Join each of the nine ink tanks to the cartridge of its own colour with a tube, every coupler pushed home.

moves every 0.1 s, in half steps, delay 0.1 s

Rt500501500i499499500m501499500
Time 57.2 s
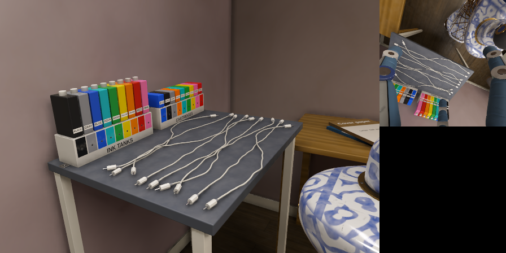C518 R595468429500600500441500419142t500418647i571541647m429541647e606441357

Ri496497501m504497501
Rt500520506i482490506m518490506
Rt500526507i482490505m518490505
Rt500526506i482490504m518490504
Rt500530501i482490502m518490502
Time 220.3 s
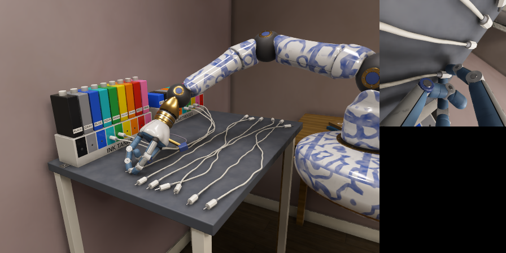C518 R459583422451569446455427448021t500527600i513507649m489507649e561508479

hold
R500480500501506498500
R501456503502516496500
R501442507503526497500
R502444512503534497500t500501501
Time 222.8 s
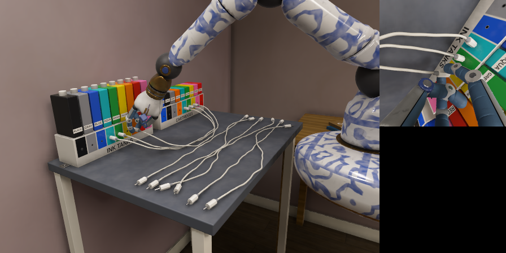C518 R453569466451582530431442544019t500528602i513503648m489503648e547474422

R501502498
hold
hold
R495500502497498497500
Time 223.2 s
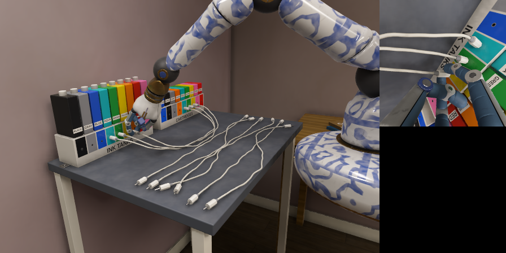C518 R452571467452582532431442544019t500528602i513503648m489503648e545475421

R489500506495498491500
R487500510494498493500
R488500508
R491500507
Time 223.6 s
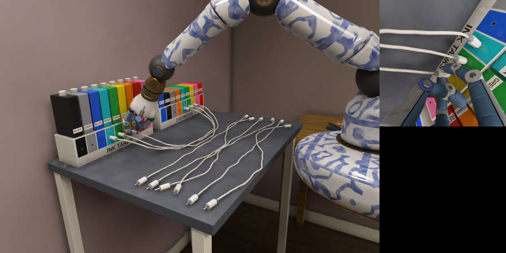C518 R450571468455585528428447545019t500528602i513503648m489503648e544478426

R491500505
hold
R497500501
hold
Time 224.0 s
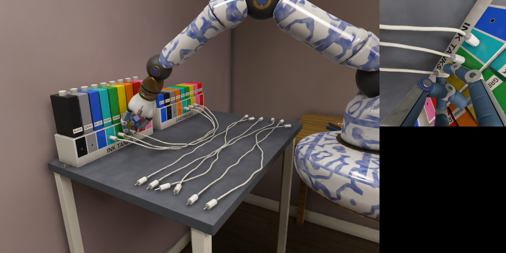C518 R449571469455585528428447545019t500528602i513503647m488502648e544479426

R497500501
hold
hold
R497500503
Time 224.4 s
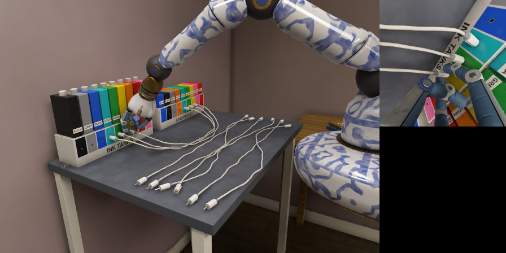C518 R449571469455585528428447545019t500528602i512502647m488502648e544479426

R493500506
R491500505
R491500505
R494500504
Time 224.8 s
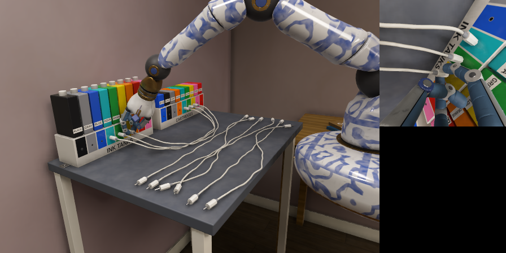C518 R448571470455585528428447545019t500528602i512501647m488500647e543480427

hold
hold
hold
Ri507504499m493504499
hold
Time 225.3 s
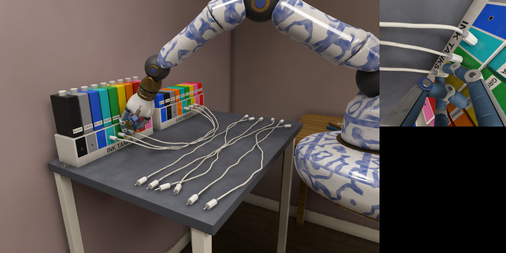C518 R448571470455585528428447545019t500528602i513501647m488500647e543480427

Rt500500497i507504499m493505499
Ri507506501m492506501
Ri503505501m496506501
Ri500504501m499505501
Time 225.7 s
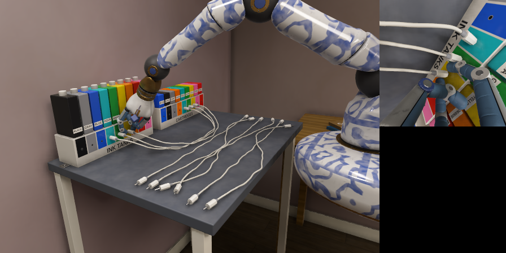C518 R447571470455585528428447545031t500528600i521507646m480506646e543480427

Rt500500501i499505501m501507501
Ri498507502m501509501
R497498501t500500502i498508502m501512501
Rt500500502i498509501m501513501
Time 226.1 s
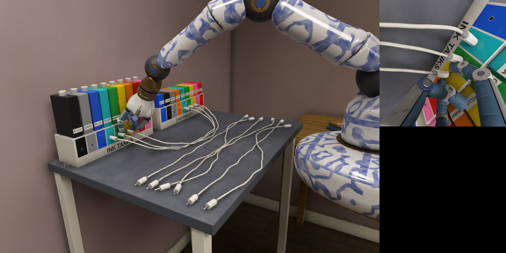C518 R448571469455585528428447545032t500528601i520510647m480509647e543480427

Rm501513501
Ri499508499
R498498504
R517500490504502506500
R536504476507502509500
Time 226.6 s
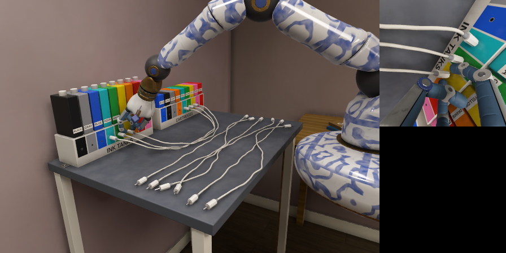C518 R448572469455584529429446545033t500528602i518514646m481513647e544478425

R531504476i502494501m498493500
R515502491i502493500m498490499
R502500501500502500500i501495500
hold
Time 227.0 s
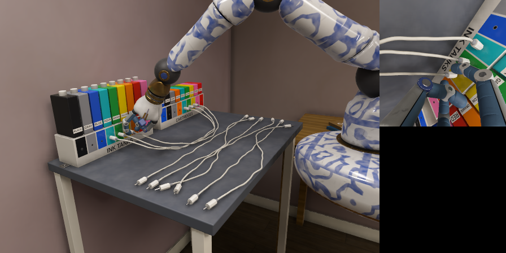C518 R453572466452582531431443544034t500528602i520511647m480512647e545475421

Rm501500500
Ri492496500m509496500
Rm508496500
Ri491495499m509495499
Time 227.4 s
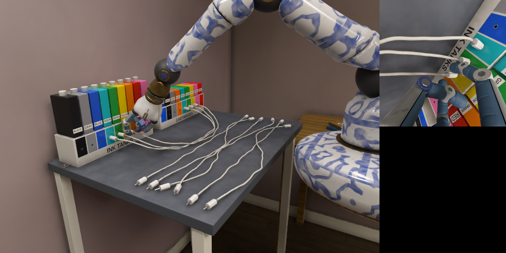C518 R453572466452582531432442545028t500528602i517510647m484509647e545475421

Ri490494497m510494497
R500500500i491495497m509495497
Ri492496497m508495497
Ri489495496m511495496
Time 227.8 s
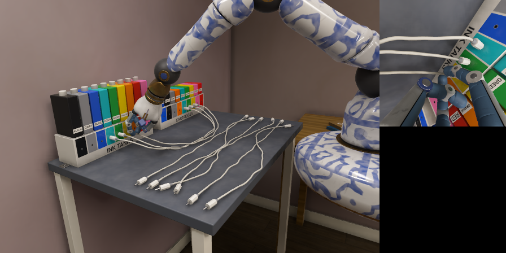C518 R453572466452582532432442545016t500528602i509504646m491504646e545475421

Ri488495495m512495495
Rt500500498i486496494m514495493
Ri484496491m517495490
Ri482496490m518496490
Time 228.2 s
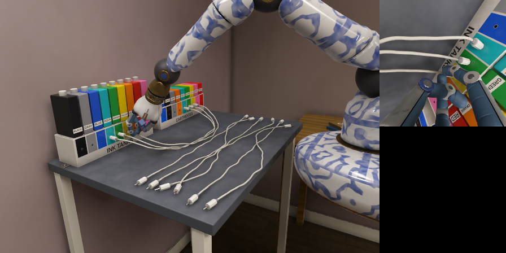C518 R453572466452582532432442545014t500528601i508503647m492503647e545475421

Ri481497490m519498490
hold
R500500500
R491498507
R479496513
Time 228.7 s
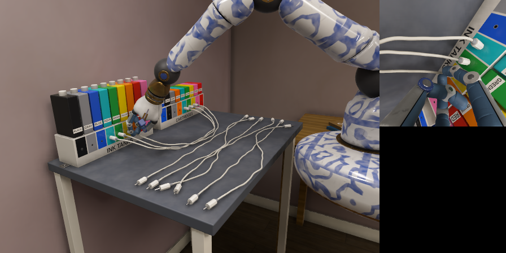C518 R453572466452582532431443545013t500528600i508502646m492502646e545476421

R473494517t500500502i495500497m505500497
R471494518i492505496m509505496
R470494520t500500499i491510496m510509496
R467494521i492510498m509510498
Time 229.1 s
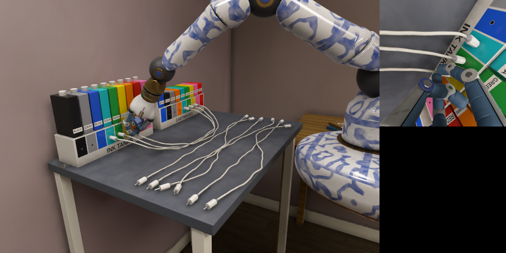C518 R449571468453583531431444545017t500528602i508493642m492492642e544478423

R473498517i492510500m508510500
R478500512i494511503m507511503
R480504511
R485506511
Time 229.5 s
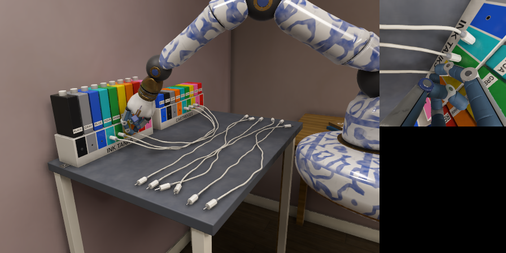C518 R448570469453583531431444545022t500528600i508488640m491488640e543480425

R497508501
R512508492
R523508486
R527508481t500500502i493511501m506511501
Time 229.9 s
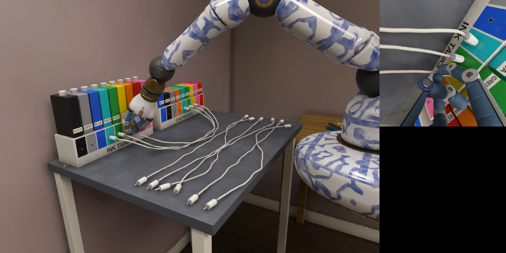C518 R450571468452582531431443545015t500528600i509497644m492497644e544478423

R521506487t500500499i489509498m509510498
Ri485505495m513506495
Rt500500499i483497491m517497491
R501500498i484492490m517493490
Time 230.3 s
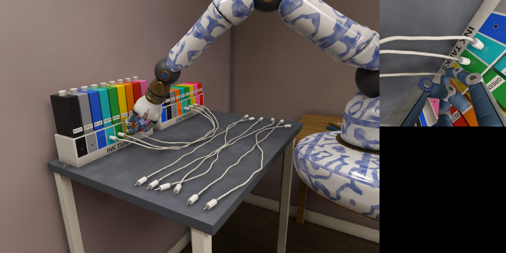C518 R453572466452582531432442545020t500528599i507510648m492511647e545475421

Rt500496509i498504497m502505497
Rt500487525i505509499m496509499
Rt500486525m496509499
Rt500488518i507506499m494507499
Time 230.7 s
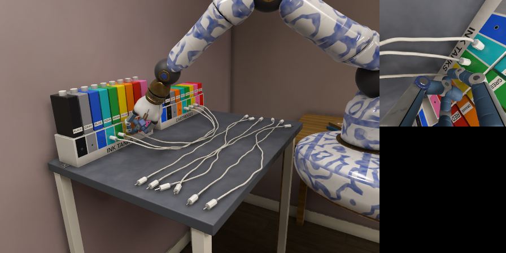C518 R454572465452582531431443545021t500518621i510516646m490515646e546475420

Rt500493509i509503501m490505500
Rt500496506i505499502m485504503
Rt500498504i504495501m493496502
Ri502494500m499494501
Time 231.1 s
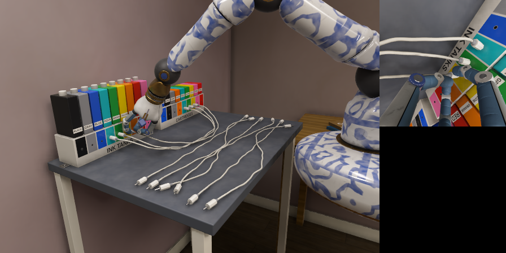C518 R453572466452582532432442545027t500510631i517518647m479519647e546475420

Rt500501498m503494499
Ri501497499m502496499
Ri501498500
hold
hold
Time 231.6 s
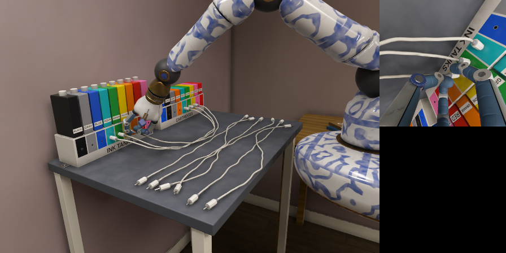C518 R453572466452582532432442545022t500511630i520511647m480512646e545475420

R514482486500490500500
R529464473501480503500m500499500
R532462465503472503500t500501497
R528472459501466503500
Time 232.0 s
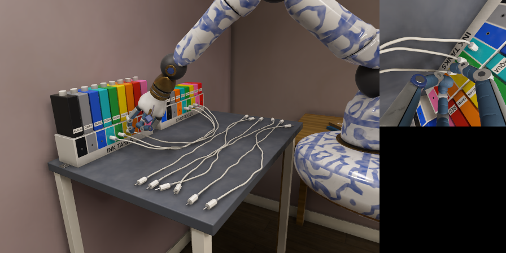C518 R458566461447581526427441535022t500511629i520511647m480512646e552467422

R524478458501464503500t500501497
R523480455500462504500
R520486452500462504500
R518490451500462504500
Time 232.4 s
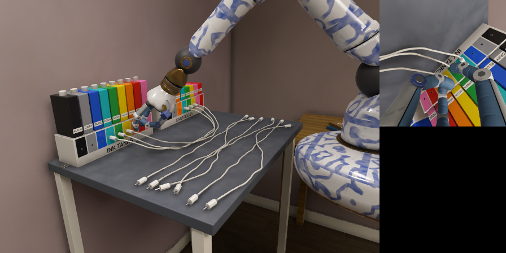C518 R462563451439579512422438513023t500513626i520511647m480511646e561461431

R518492451498462504500
R516492450498462506500
R516494450498460506500t500500501
R517496449498460506500
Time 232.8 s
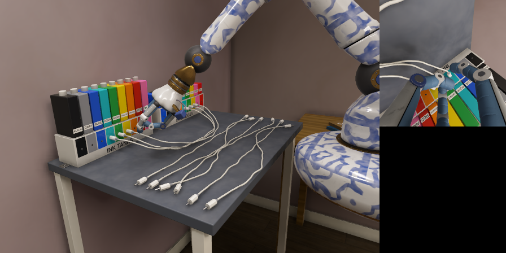C518 R466561439436577495424436491023t500513626i520511647m480511646e568460444

R516496450496462505500
R514498450497462503500t500499501
R514500450497462503500t500499502
R514502450496462505500
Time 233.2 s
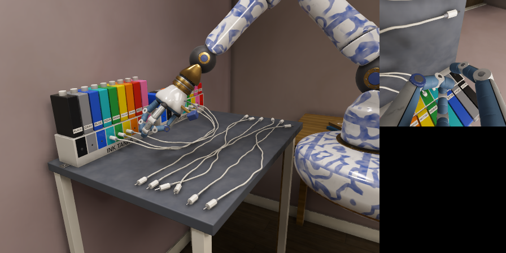C518 R469561428438575476431434472022t500512628i520511647m480511646e572465457

R514502450496460505500t500500502
R514502450496460505500t500500501
R513502451496462505500t500501498
R513504451496462505500
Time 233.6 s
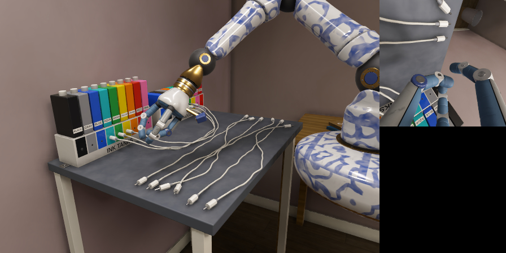C518 R473561417445572458444431455022t500512629i520511647m480511646e573475470

R512510449495462502500t500500497
R512516451495464502500e483576541
R512526455497466503500t500500499
R510534465497472503500
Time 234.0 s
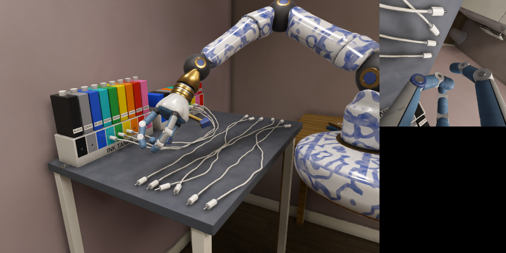C518 R476564406456570443459428444023t500512626i520511647m480511646e569490478

R507524479497484501500
R503508493
R501500498t500500501
hold
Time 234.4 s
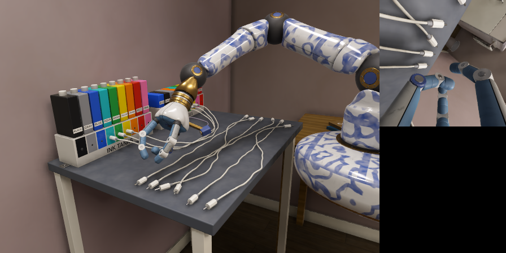C518 R477567403460569440463428442023t500513626i520511647m480511646e567495479

R500500500
Rt500499501
Rt500499502i497498500m504498501
Rm504498500
Rt500500502
